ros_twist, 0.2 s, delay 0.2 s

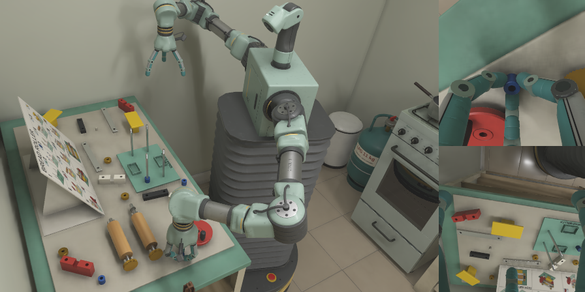R 399 -298 1100, 0 0 -100, 0 100 0, 142, tips 0 -82 147, 71 41 147, -71 41 147. L 389 431 848, 0 0 -100, 94 34 0, 14, tips 0 15 146, 12 -8 147, -14 -8 146. Base. Camera 480 1108 1847, -19 -75 -63, -98 17 9

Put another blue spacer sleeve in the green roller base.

right_twist: {linear: {x: 0.000, y: 0.000, z: 0.000}, angular: {x: 0.00, y: 0.00, z: 0.00}}
right_gripper: {position: 0.142}
right_thumb: {thumb_x: 0.000, thumb_y: 0.000, thumb_z: 0.000}
right_index: {index_x: 0.000, index_y: 0.000, index_z: 0.000}
right_middle: {middle_x: 0.000, middle_y: 0.000, middle_z: 0.000}
left_twist: {linear: {x: 0.003, y: -0.009, z: 0.108}, angular: {x: 0.00, y: 0.00, z: 0.00}}
left_gripper: {position: 0.000}
left_thumb: {thumb_x: 0.000, thumb_y: 0.000, thumb_z: 0.000}
left_index: {index_x: 0.000, index_y: 0.000, index_z: 0.000}
left_middle: {middle_x: 0.000, middle_y: -0.005, middle_z: -0.001}
cmd_vel: {linear: {x: 0.000, y: 0.000}, angular: {z: 0.00}}
